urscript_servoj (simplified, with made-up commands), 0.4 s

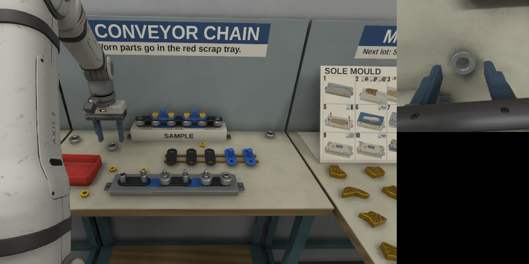R joints -9 30 99 0 51 9, 598 89 44, 0 0 -100, -2 100 0, 54. Torso joints 422. Camera -73 -183 457, 87 -1 -50, 0 -100 2
servoj([-0.1656, 0.5229, 1.7230, -0.0056, 0.8955, 0.1505])
rq_move(129)
set_torso([0.422])

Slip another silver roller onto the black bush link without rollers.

servoj([-0.1619, 0.5499, 1.7392, 0.0058, 0.8512, 0.1395])
